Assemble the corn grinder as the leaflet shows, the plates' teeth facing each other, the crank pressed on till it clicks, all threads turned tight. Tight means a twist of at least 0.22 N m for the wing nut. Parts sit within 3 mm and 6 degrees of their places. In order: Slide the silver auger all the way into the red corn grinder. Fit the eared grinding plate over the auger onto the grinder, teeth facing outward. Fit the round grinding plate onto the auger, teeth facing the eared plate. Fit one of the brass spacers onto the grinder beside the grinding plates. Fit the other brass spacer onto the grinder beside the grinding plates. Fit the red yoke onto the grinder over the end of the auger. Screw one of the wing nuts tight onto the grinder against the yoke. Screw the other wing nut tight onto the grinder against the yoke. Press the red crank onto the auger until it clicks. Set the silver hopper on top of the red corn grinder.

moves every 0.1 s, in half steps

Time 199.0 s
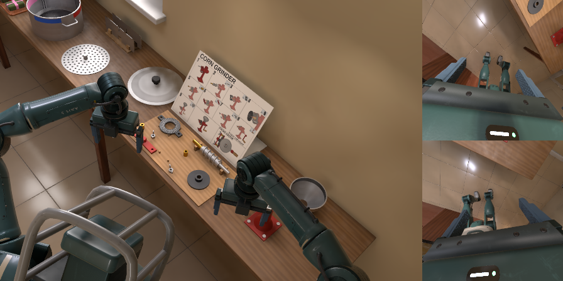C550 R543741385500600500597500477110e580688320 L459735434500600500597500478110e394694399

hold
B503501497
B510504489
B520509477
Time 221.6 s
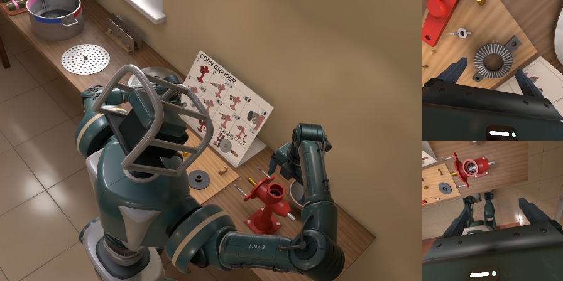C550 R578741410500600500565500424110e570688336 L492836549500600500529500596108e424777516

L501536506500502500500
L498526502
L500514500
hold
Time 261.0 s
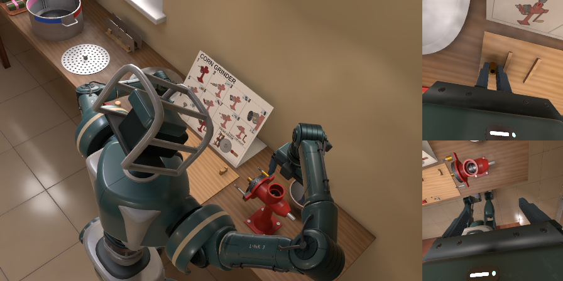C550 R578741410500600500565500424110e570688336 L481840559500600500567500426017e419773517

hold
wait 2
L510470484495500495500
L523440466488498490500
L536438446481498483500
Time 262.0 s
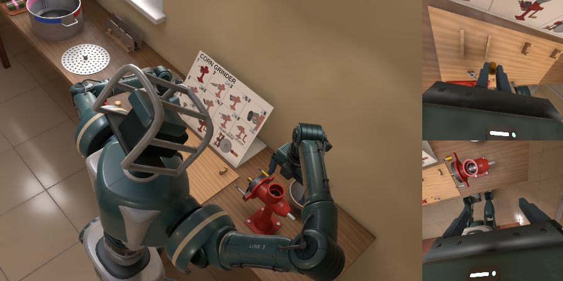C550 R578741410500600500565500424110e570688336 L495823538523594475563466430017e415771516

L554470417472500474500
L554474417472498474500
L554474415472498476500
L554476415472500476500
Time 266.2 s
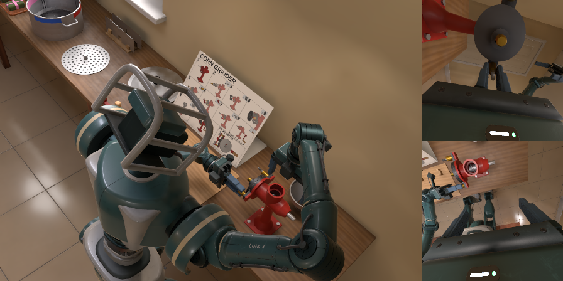C550 R578741411500600500565500424110e570688336 L558802445568499427500400501017e446813480

hold
L502500498500500500512
L502500500
hold
hold
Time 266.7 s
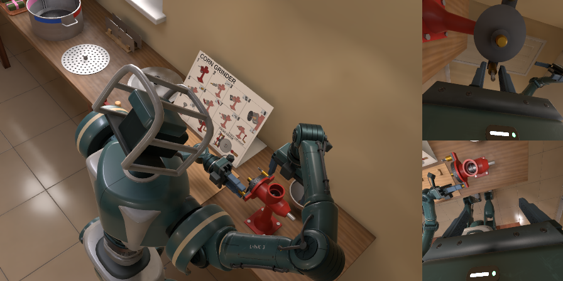C550 R578741410500600500565500424110e570688336 L559802445568499427500400501029e447813480

L498500502
hold
hold
hold
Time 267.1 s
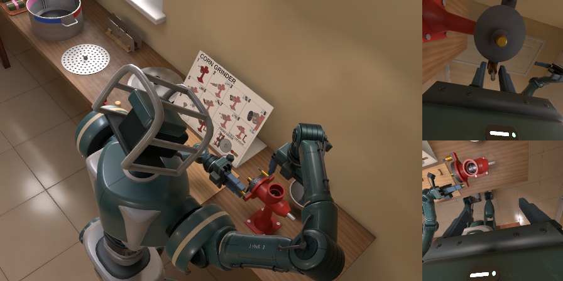C550 R578741410500600500565500424110e570688336 L559802445568499427500400501029e447813480

hold
hold
hold
hold
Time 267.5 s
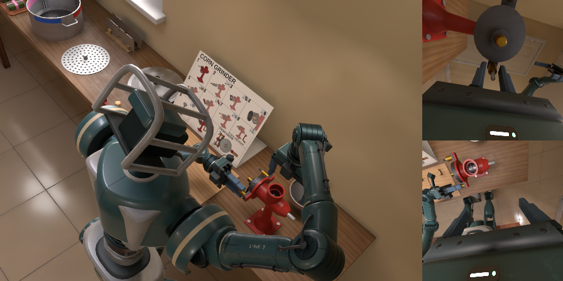C550 R578741410500600500565500424110e570688336 L559802445568499427500400501029e447813480

L474500528
L450500556502500502516
L435506566509502509500
L433512565518502515500
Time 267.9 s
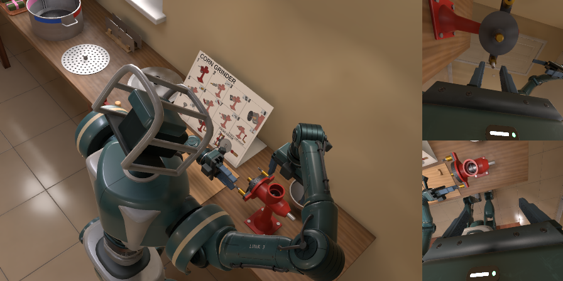C550 R578741410500600500565500424110e570688336 L550803455568503427502400498038e438810485

L432516563524500523500e437452566
L432516561526500524500
L432514561528500524500
L432514561528500526500
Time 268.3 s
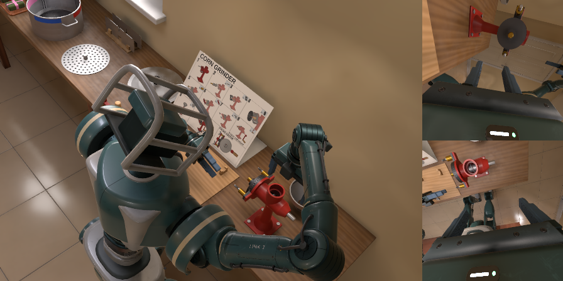C550 R578741410500600500565500424110e570688336 L535806468565529430520404479045e424799498

L430514561528500526500
L430516561528502526500
L430514561528502526500
L428514561528500526500
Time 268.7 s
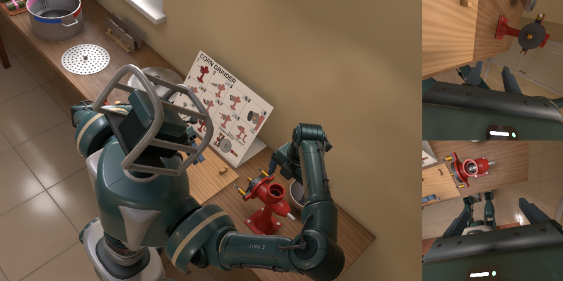C550 R578741410500600500565500424110e570688336 L520809481557555439537417460045e414785507

L426514562528500526500
L428514561528500526500
L428516561528500526500
L428516561526500526500
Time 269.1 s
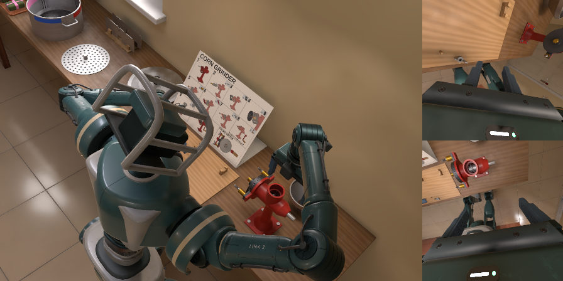C550 R578741410500600500565500424110e570688336 L504812495544577453552436444045e405769511

L426518562528502526500
L426520562528502526500
L424520562528500526500
L426522560528500526500
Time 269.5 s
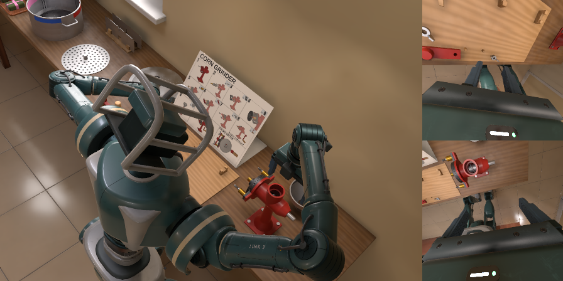C550 R578741410500600500565500424110e570688336 L488817508528592471562460433045e399754512

L428526559528500526500
L428532559528500526500
L428536559528500526500
L435538554526500524500
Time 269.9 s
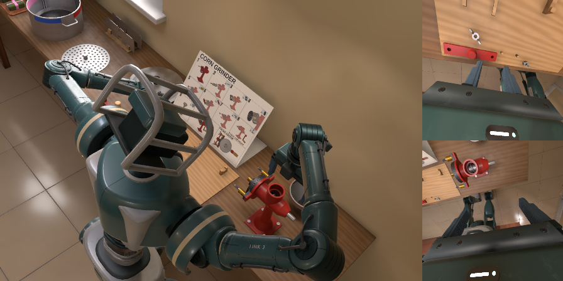C550 R578741410500600500565500424110e570688336 L472823521509599491568487427045e397744512

L455534537519500517500
L478528517509500509500
L493516505
L498504502502500502500
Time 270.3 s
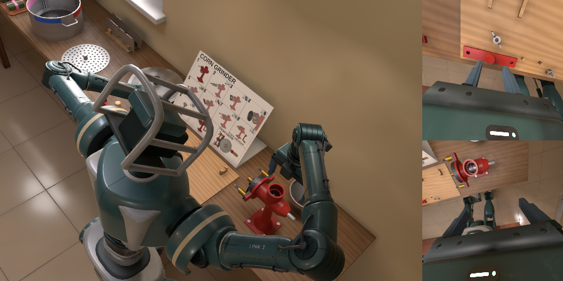C550 R578741410500600500565500424110e570688336 L466829526501600500568499427045e397746512

L500500500
hold
hold
hold
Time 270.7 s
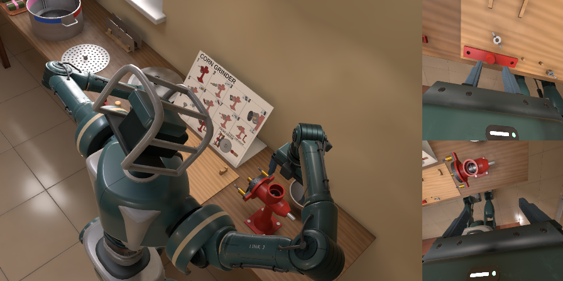C550 R578741410500600500565500424110e570688336 L466829526500600501568500427045e397746512

hold
hold
hold
hold
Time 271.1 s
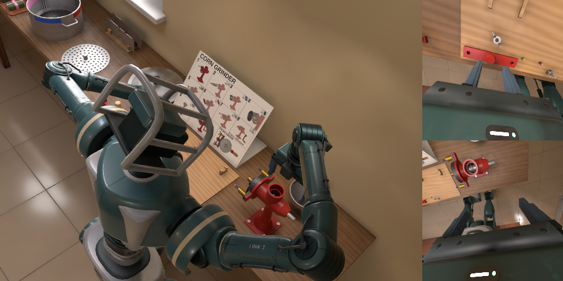C550 R578741410500600500565500424110e570688336 L466829526500600501568500427045e397746512

hold
hold
hold
hold
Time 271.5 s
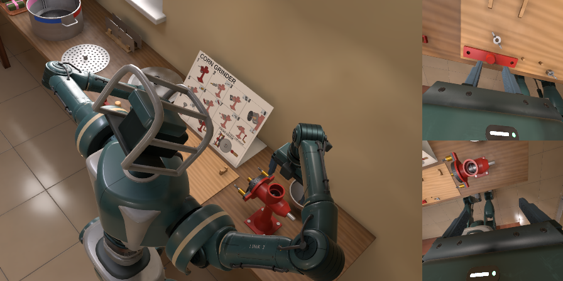C550 R578741410500600500565500424110e570688336 L466829526500600501568500427045e397746512

hold
L501520504
L499540508500502500500
L499548506
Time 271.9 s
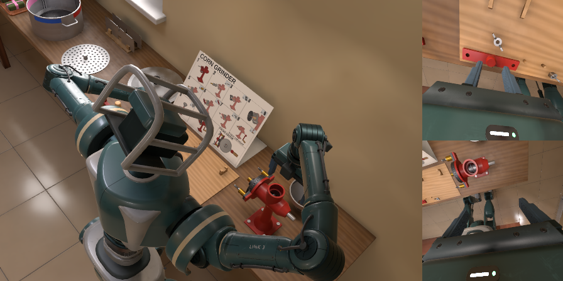C550 R578741410500600500565500424110e570688336 L466834527500600500568500427045e398750512

L498544502
L500532500
L500516500
hold
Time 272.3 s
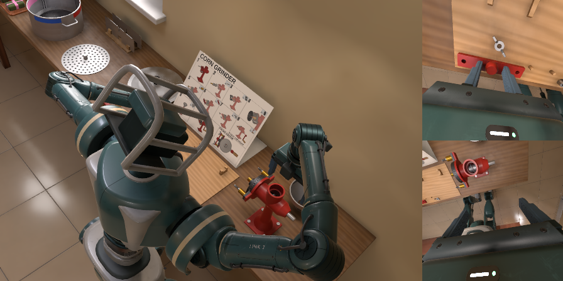C550 R578741410500600500565500424110e570688336 L466840527500600501568500426045e398756511

hold
L500500500500500500460
L500500500500500500460
L500500500500500500460
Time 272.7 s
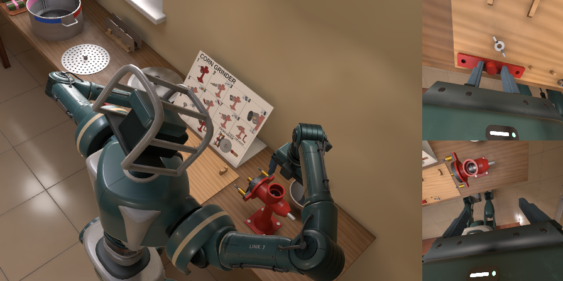C550 R578741410500600500565500424110e570688336 L466840527500600501568500426035e398756511

L500500500500500500465
hold
hold
hold
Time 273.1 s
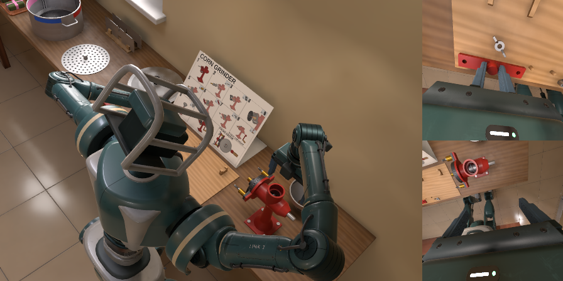C550 R578741410500600500565500424110e570688336 L466840527500600501568500426027e398756511

hold
hold
L502496498498500500500
L511472492492494501500
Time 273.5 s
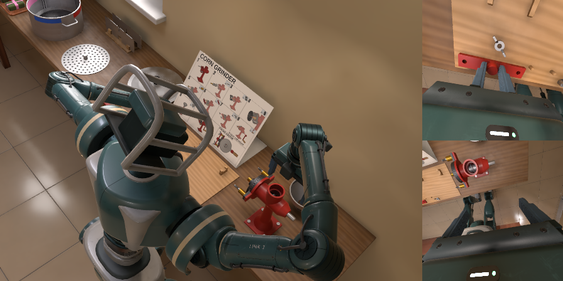C550 R578741410500600500565500424110e570688336 L466840527500600500568500426027e398756511

L524444484486488500500
L539442474478484501500
L547454465472480502500
L553466464470478500500
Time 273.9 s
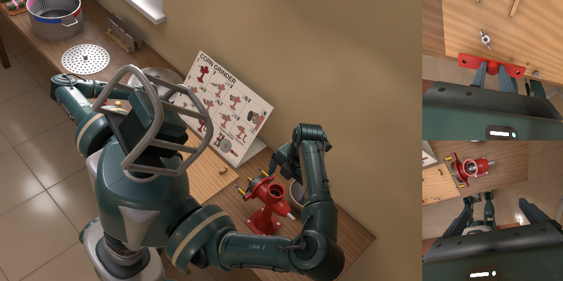C550 R578741410500600500565500424110e570688336 L473830522500599484576490436027e401761512

L553470464470478500500
L555472462470478500500
L555472462470478502500
L557474461470478502500
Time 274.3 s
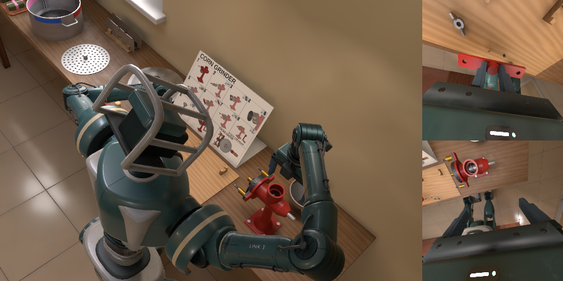C550 R578741410500600500565500424110e570688336 L485823514504593463585478453027e410772513

L559476461470478500500
L559478461470478500500
L559480463470478500500
L559480463470478500500
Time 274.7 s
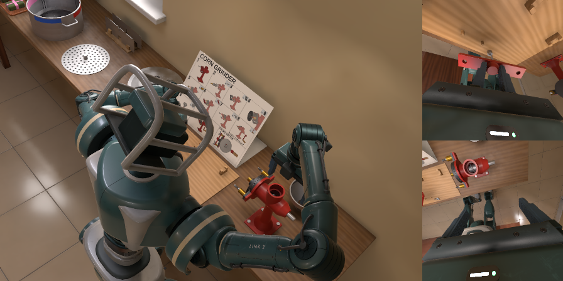C550 R578741410500600500565500424110e570688336 L497819505511582443592470474027e420781513

L559480463470478500500
L559482463470478500500
L559482463470478500500
L559482463470478500500
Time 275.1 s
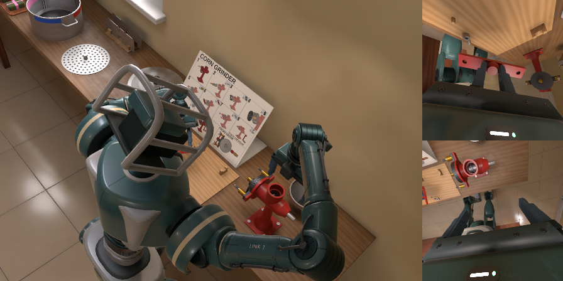C550 R578741410500600500565500424110e570688336 L510815497520567429594467496027e429787511

L561482463470478500500
L561484461468478501500
L559484463470478500500
L559484463470478502500
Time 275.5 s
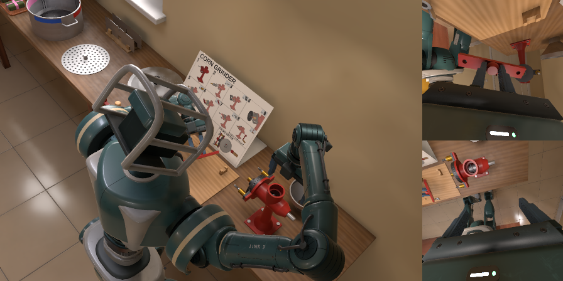C550 R578741410500600500565500424110e570688336 L523811489533549419593470519027e435794507

L559484463470478502500
L559486463470478500500
L561484465470478500500
L559484463470478500500
